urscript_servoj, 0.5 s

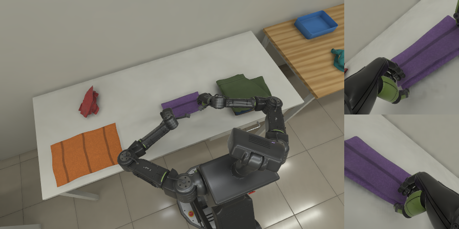R joints 65 38 -78 110 37 -74 70, 510 -93 843, 1 9 -100, 100 7 2, 27, tips 15 26 125, 21 68 125, 4 68 126, -13 69 122, -28 70 110. L joints 68 44 -84 114 36 -71 75, 497 124 839, 3 -7 -100, -100 5 -3, 28, tips 15 -26 124, 21 -68 125, 4 -68 125, -13 -69 121, -27 -70 109. Torso joints 375. Base. Camera -37 288 2066, 41 -13 -90, -35 -94 -2
servoj([1.1368, 0.6649, -1.3563, 1.9132, 0.6481, -1.2838, 1.2299]) # right
rq_move(182) # right
set_thumb([0.015, 0.026, 0.125]) # right
set_index([0.021, 0.068, 0.125]) # right
set_middle([0.004, 0.068, 0.126]) # right
set_ring([-0.013, 0.069, 0.122]) # right
set_little([-0.028, 0.070, 0.110]) # right
servoj([1.1934, 0.7664, -1.4606, 1.9908, 0.6359, -1.2456, 1.3052]) # left
rq_move(182) # left
set_thumb([0.015, -0.026, 0.124]) # left
set_index([0.021, -0.068, 0.125]) # left
set_middle([0.004, -0.068, 0.125]) # left
set_ring([-0.013, -0.069, 0.121]) # left
set_little([-0.027, -0.070, 0.109]) # left
set_torso([0.375])
set_base([0.000, 0.000, 0.0000])

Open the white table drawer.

servoj([1.1499, 0.6989, -1.3326, 2.0311, 0.6881, -1.3716, 1.2655]) # right
rq_move(171) # right
set_thumb([0.015, 0.023, 0.125]) # right
set_index([0.021, 0.070, 0.125]) # right
set_middle([0.004, 0.070, 0.126]) # right
set_ring([-0.013, 0.070, 0.122]) # right
set_little([-0.028, 0.073, 0.110]) # right
servoj([1.2313, 0.7988, -1.4583, 2.0987, 0.6876, -1.3205, 1.3412]) # left
rq_move(173) # left
set_thumb([0.015, -0.024, 0.124]) # left
set_index([0.021, -0.070, 0.125]) # left
set_middle([0.004, -0.070, 0.125]) # left
set_ring([-0.013, -0.070, 0.121]) # left
set_little([-0.027, -0.072, 0.109]) # left
set_base([0.000, 0.000, 0.0002])
